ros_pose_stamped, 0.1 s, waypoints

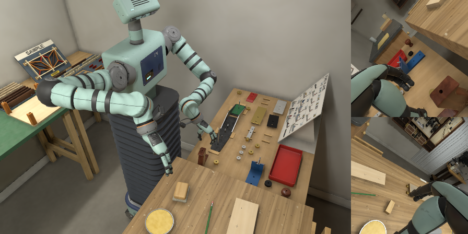R 397 -467 419, 0 0 -100, 87 -50 0, 81, tips 13 -10 103, 18 89 104, 3 90 105. L 382 -58 152, 0 2 -100, -100 -8 0, 44, tips 13 -11 104, 20 -68 105, 5 -68 105. Base. Camera 742 -937 1081, -40 66 -63, 87 48 -5
right_pose: {position: {x: 0.3972, y: -0.4673, z: 0.4195}, orientation: {x: -0.865, y: -0.501, z: -0.002, w: 0.001}}
right_gripper: {position: 0.0806}
right_thumb: {thumb_x: 0.0126, thumb_y: -0.0103, thumb_z: 0.1033}
right_index: {index_x: 0.0178, index_y: 0.0890, index_z: 0.1043}
right_middle: {middle_x: 0.0034, middle_y: 0.0896, middle_z: 0.1053}
left_pose: {position: {x: 0.3820, y: -0.0579, z: 0.1519}, orientation: {x: -0.736, y: 0.677, z: 0.007, w: 0.005}}
left_gripper: {position: 0.0443}
left_thumb: {thumb_x: 0.0128, thumb_y: -0.0108, thumb_z: 0.1043}
left_index: {index_x: 0.0200, index_y: -0.0676, index_z: 0.1051}
left_middle: {middle_x: 0.0050, middle_y: -0.0679, middle_z: 0.1050}
base: {forward: 0.0000, left: 0.0000, turn_left: 0.000}

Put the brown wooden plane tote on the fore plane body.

right_pose: {position: {x: 0.3974, y: -0.4668, z: 0.4197}, orientation: {x: -0.865, y: -0.502, z: -0.003, w: 0.001}}
left_pose: {position: {x: 0.3783, y: -0.0836, z: 0.1438}, orientation: {x: -0.732, y: 0.681, z: 0.010, w: 0.011}}
left_gripper: {position: 0.0444}
left_thumb: {thumb_x: 0.0129, thumb_y: -0.0105, thumb_z: 0.1043}
left_index: {index_x: 0.0200, index_y: -0.0678, index_z: 0.1051}
left_middle: {middle_x: 0.0050, middle_y: -0.0681, middle_z: 0.1051}
base: {forward: 0.0000, left: -0.0010, turn_left: 0.000}
